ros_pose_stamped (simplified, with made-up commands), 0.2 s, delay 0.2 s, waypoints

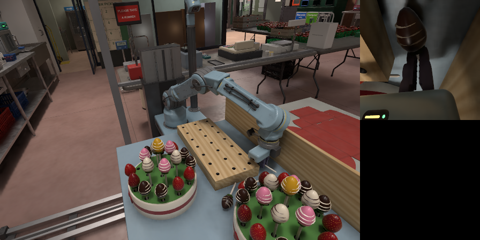R 713 141 22, 0 -1 -100, -24 97 -1, 5. Base. Camera 1153 -314 556, -83 26 -50, 34 94 -7
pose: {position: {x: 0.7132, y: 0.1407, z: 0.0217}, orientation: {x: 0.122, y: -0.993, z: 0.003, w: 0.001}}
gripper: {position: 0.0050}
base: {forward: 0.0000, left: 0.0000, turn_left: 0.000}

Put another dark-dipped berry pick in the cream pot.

pose: {position: {x: 0.7122, y: 0.1406, z: 0.0417}, orientation: {x: 0.122, y: -0.993, z: 0.003, w: 0.001}}
gripper: {position: 0.0058}
base: {forward: 0.0000, left: 0.0004, turn_left: 0.000}
